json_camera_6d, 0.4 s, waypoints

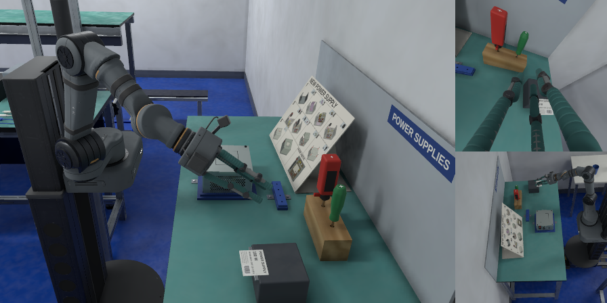R 79 88 855, 84 53 10, 40 -49 -77, 32. Base. Camera 688, 3 -88 -48
{"arm": {"position": [0.079, 0.088, 0.855], "rotation": [0.354, -0.691, 0.630, 0.405, -0.494, -0.769], "gripper": 0.032}, "base": [0.000, 0.000, 0.000]}

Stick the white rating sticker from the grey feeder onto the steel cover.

{"arm": {"position": [0.008, 0.178, 0.836], "rotation": [0.525, -0.827, 0.200, 0.114, -0.165, -0.980], "gripper": 0.032}, "base": [0.000, 0.000, 0.000]}
